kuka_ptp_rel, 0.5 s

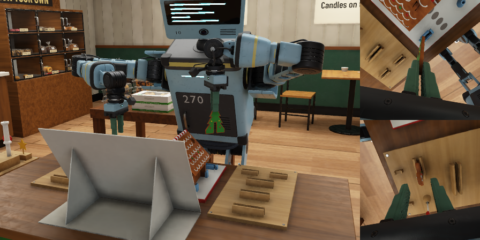R joints 131 66 -107 131 -87 84 -26, 382 -281 111, 0 0 -100, 100 0 0, 37. L joints 135 37 -88 119 110 -94 28, 390 127 237, 0 1 -100, -82 -57 0, 6. Torso joints 417. Base. Camera 1628 480 515, -90 -35 -24, -36 93 -1

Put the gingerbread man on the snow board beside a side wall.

L: PTP_REL {A1 3.94, A2 -18.48, A3 -2.00, A4 -17.49, A5 2.94, A6 1.62, A7 20.13}
L: GRIP(0.0)
